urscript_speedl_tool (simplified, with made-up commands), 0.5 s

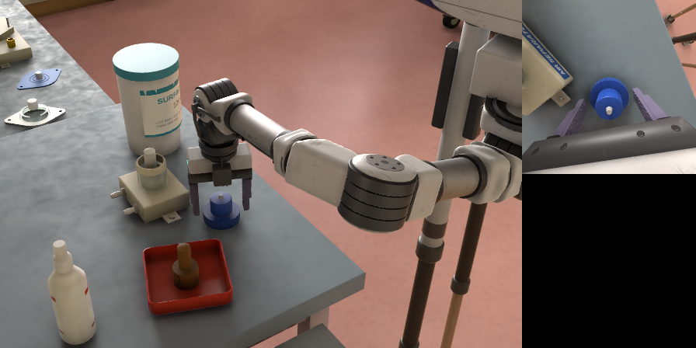R -74 814 1029, 0 100 1, 98 0 17, 82. Camera 845, 0 59 81, 100 0 0

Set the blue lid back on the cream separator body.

speedl(in_tool([-0.001, -0.001, 0.023, 0.00, 0.00, 0.00]), a=5)
rq_move(111)
